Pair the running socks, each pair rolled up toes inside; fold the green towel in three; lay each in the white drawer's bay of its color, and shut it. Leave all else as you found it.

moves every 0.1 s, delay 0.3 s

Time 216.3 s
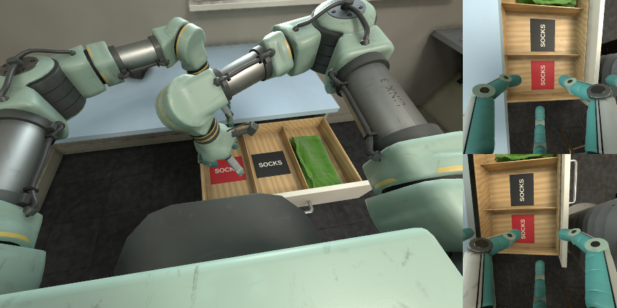C556 R497606320529595514465525410069t500457647i537521647m463521646e547535337 L492605359532595495559476423069t500543647i537479647m463479647e422549319 E492556

B498559499
B498554499
B498549499
B498542500
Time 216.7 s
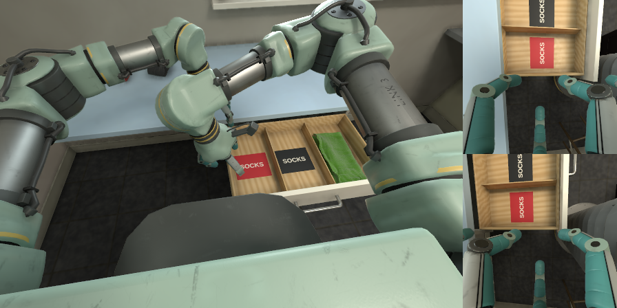C556 R498606320529595514465525410069t500457647i537521647m463521646e547535337 L492605360532595495559476423069t500543647i537479647m463479647e422549319 E492556

B499536500
B499528500
B499521499
R502499500 B499513500
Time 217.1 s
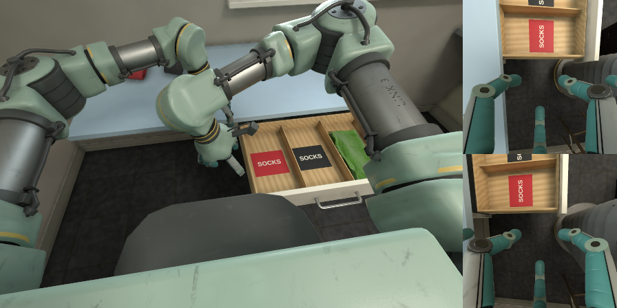C556 R498606320529595514465525410069t500457647i537521647m463521646e547535337 L492605359532595495559476423069t500543647i537479647m463479647e421549319 E492556

hold
B503503500
B508505498
B516509497
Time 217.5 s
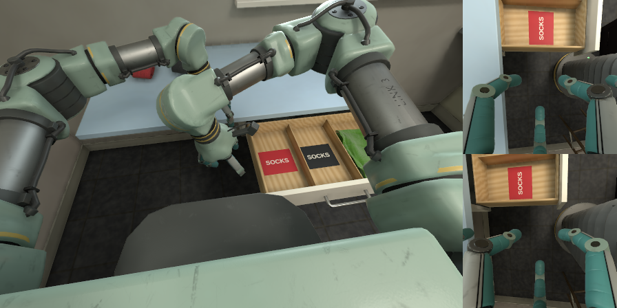C556 R498606320529595514465525410069t500457647i537521647m463521646e545536336 L493605359532595495559476423069t500543647i537479647m463479647e420549319 E492556

B522512495
B528516495
B534520493
B540523493
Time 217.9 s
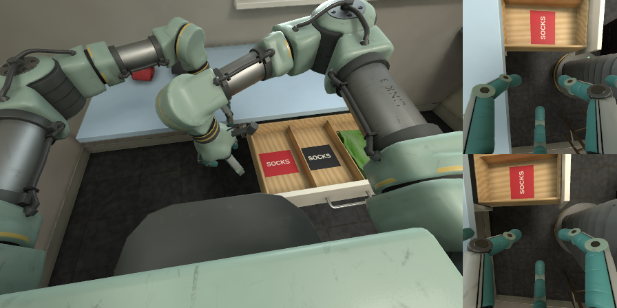C556 R497605320529595515465525410069t500457647i537521647m463521646e543536336 L491605360532595495559476423069t500543647i537479647m463479647e418549319 E492556

B544525491
B547527491
B551529490
B554531490
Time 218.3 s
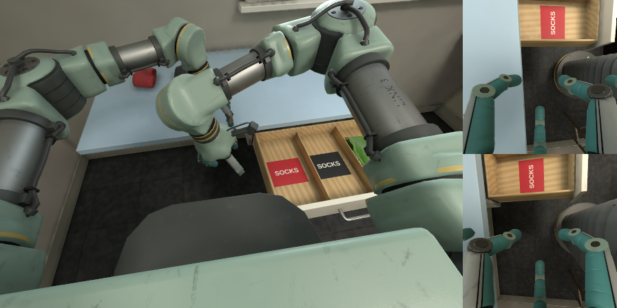C556 R497606320529595514465525410069t500457647i537521647m463521646e545536335 L492605360532595495559476423069t500543647i537479647m463479647e419549317 E492556

B556532489
B557532489
B558532489
B557532489
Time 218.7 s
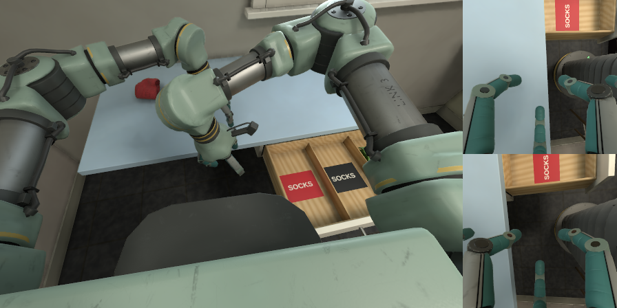C556 R497606320529595514465525410069t500457647i537521647m463521646e545536334 L492605360532595495559476423069t500543647i537479647m463479647e420549316 E492556

B556532489
B554531489
B551529490
B547527491
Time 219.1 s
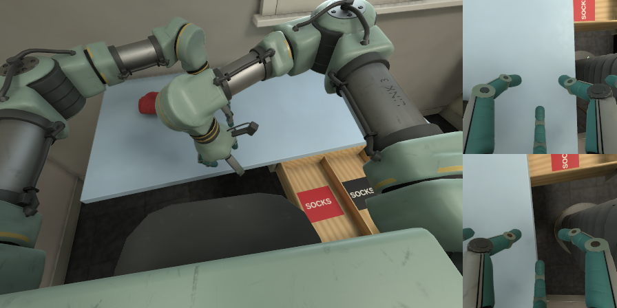C556 R497606320529595514465524410069t500457647i537521647m463521646e545535334 L492606359532595495559476423069t500543647i537479647m463479647e420549315 E492556

B543525492
B539522492
B533519493
B527516495
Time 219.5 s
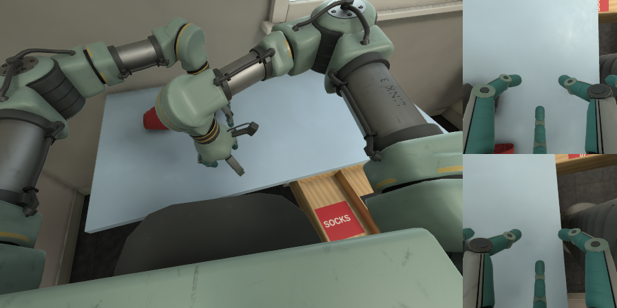C556 R498606319529595514465525410069t500457647i537521647m463521646e545535334 L492606359532595495559476423069t500543647i537479647m463479647e420549316 E492556

B521512496
B515508497
B508505498
hold
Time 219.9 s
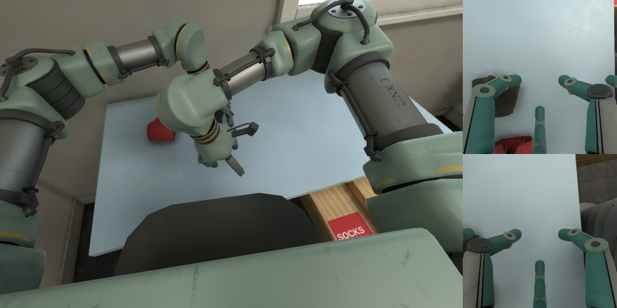C556 R498606319529595514465524410069t500457647i537521647m463521646e545535334 L492606359532595495559476423069t500543647i537479647m463479647e419549316 E492556

hold
hold
hold
hold
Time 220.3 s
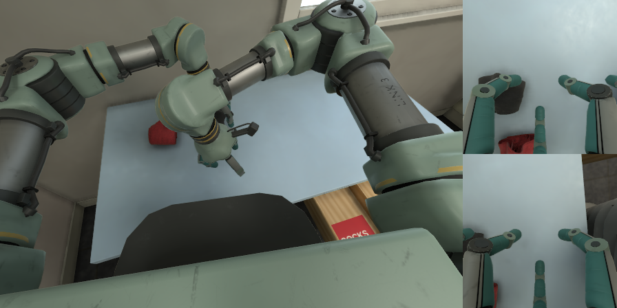C556 R498606319529595514465525410069t500457647i537521647m463521646e544535335 L492605359532595495559476423069t500543647i537479647m463479647e418549318 E492556

hold
hold
hold
hold
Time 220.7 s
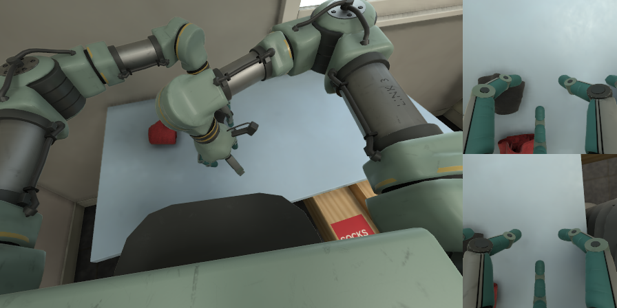C556 R497606320529595514465525410069t500457647i537521647m463521646e544535336 L492605360532595495559476423069t500543647i537479647m463479647e418549318 E492556

hold
hold
R501498505500501501500 L495498500500496501500
R502497512500503502500 L489497500499491502500
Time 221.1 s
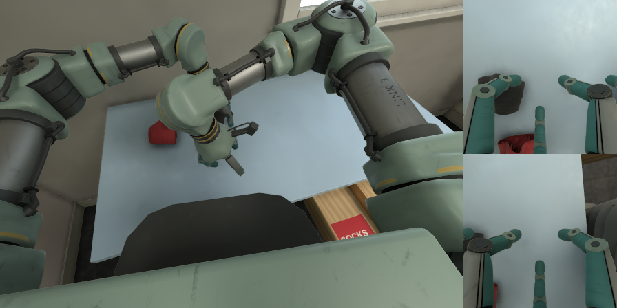C556 R497606320529595514465525410069t500457647i537521647m463521646e544535336 L492605359532595495559476423069t500543647i537479647m463479647e418549319 E492556

R504495522499505503500 L480495501498484503500
R505494529499507504500t500498500i501501500m498501500 L474494502497480504500t500501500i501499500m498499500
R505493534499508505500 L470493503497476505500
R504493536499508506500t500496500i503502500m496502500 L468493504497475505500t500504500i503498500m497498500
R503493537499508506500t500496500i504502500 L467494504496474505500t500504500i504498500m496498500
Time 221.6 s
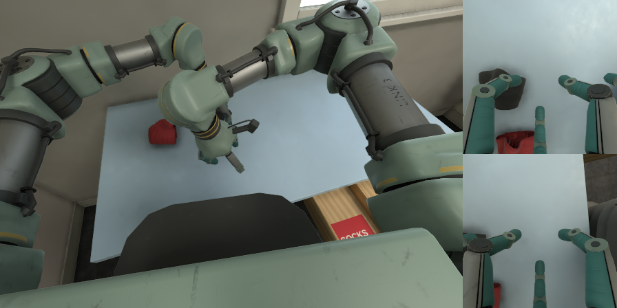C556 R498605322528595513463524410069t500457647i537521647m463521646e546536336 L489605360531595496565476427069t500543647i537479647m463479647e416548318 E492556

R502494537499509506500i504502500m497502500e519514501 L467494504496474505500i503498500m497498500
R501494537499509506500t500495500i505503500m495503500 L467495504496474505500t500505500i505497500m495497500
R500495537499509506500m496502500 L467495505497474505500i503498500m497498500
R499495537499508506500t500493500i506504500m494504500 L468495504497474505500t500507500i506496500m494496500
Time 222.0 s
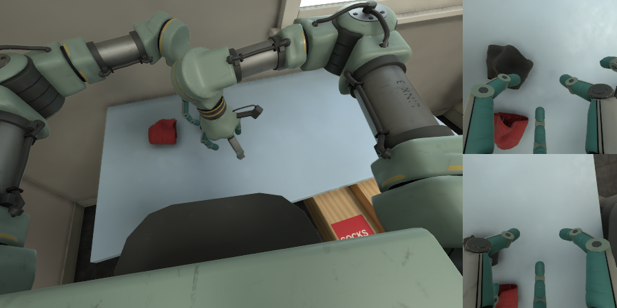C556 R499603333524597510454520414076t500454647i539523647m460523646e553537337 L480603361527596500582478447075t500546647i540477647m461478647e410546316 E492556

R497496536500508505500t500497500i503502500m497502500 L468495505497474506500t500503500i503498500m497498500
R495496536500508505500t500493500i506504500m494504500 L468495505496475506500t500507500i507496500m493496500
R494497536500509505500t500497500i503502500m497502500 L467496506496474506500t500504500i504498500m496498500
R493497536499509506500t500492500i507504500m493504500 L467497506496474505500t500508500i507496500m493496500
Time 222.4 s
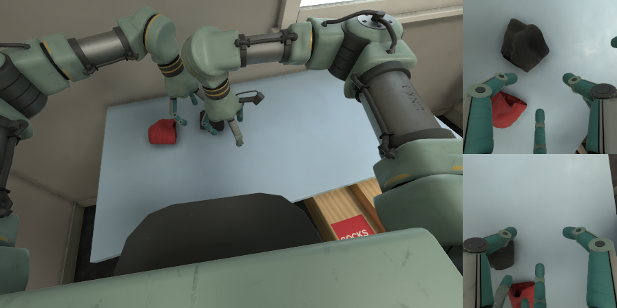C556 R499602344519598506445516418086t500449647i544525647m456525646e558540337 L470602363521598503594480472085t500551647i544475647m456475647e405544313 E492556

R491498535499509506500t500497500i503502500m497502500 L467498506497474505500t500504500i503498500m497498500
R490498535499508506500t500492500i507504500m492504500 L468498507497474505500t500508500i507496500m493496500
R488499535500508506500t500498500i502501500m498501500 L468498507497475505500t500503500i503498500m497498500
R487499534500508506500t500492500i508504500m492504500 L468499508496474506500t500508500i507496500m492496500
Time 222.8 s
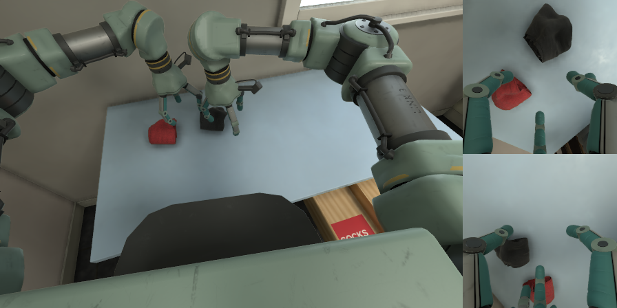C556 R497601356514599504437512423098t500443647i549529647m451529646e557543337 L460601365514599504599486499099t500558647i550471647m450471647e402542312 E492556

R486500533500508506500t500498500i502501500m498501500 L468500508496475506500t500502499i502499499m498499499
R485500533499509506500t500493500i506504500m494504500 L468500508496474506500t500506499i506497499m494497499
R484501532499508506500m496502500 L469501508497475505500t500504500
R486501527499508505500 L473501507498478505500
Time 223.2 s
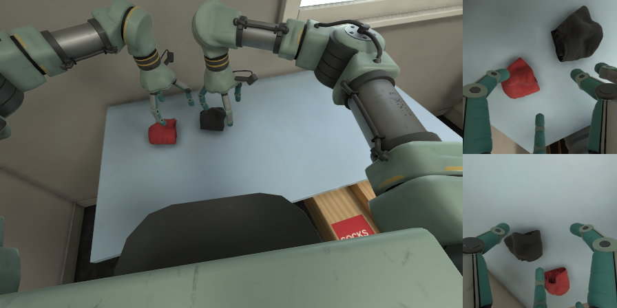C556 R493601367508600502430507429111t500437647i555532647m445532647e553545337 L449601368508600503596491526112t500564647i555468647m445468647e400541310 E492556

R488501521500506504500 L479501506498482504500
R493500512 L487500503
L494499501
R500499501
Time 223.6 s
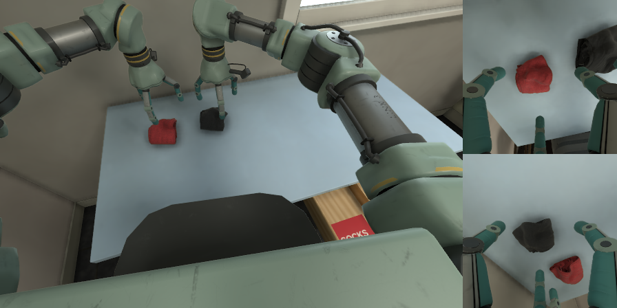C556 R488602377502600500424501435124t500430647i560535647m439535647e545548337 L440602370502600501586498551124t500570647i561465647m439465646e400540310 E492556

hold
hold
hold
R497506500 L502506495
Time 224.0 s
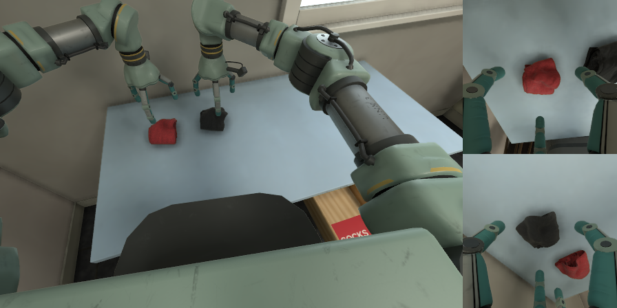C556 R486602380500600500422500438124t500430647i560535647m439535647e542548336 L436602372500600500581500559125t500571647i561465646m439465646e401540310 E492556

R494513501 L503514491
R489525502 L504525486
R487533502 L504534484
R487540501 L503540485
R491544501 L503544488
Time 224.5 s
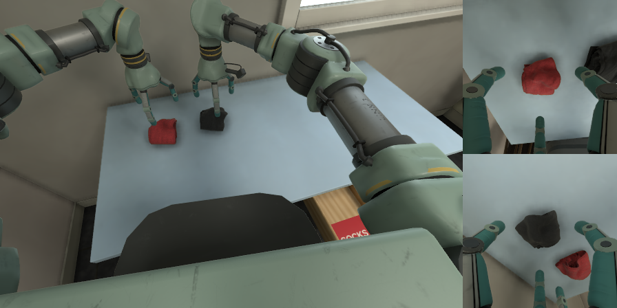C556 R485605381500600500422500438125t500430647i560535647m439535647e541549336 L436605371500600500581500559125t500571647i561465646m439465646e400540310 E492556

R495546500 L502545492e501534500
R499545499 L502545495
R501538498 L501538497
R502528498 L501529498
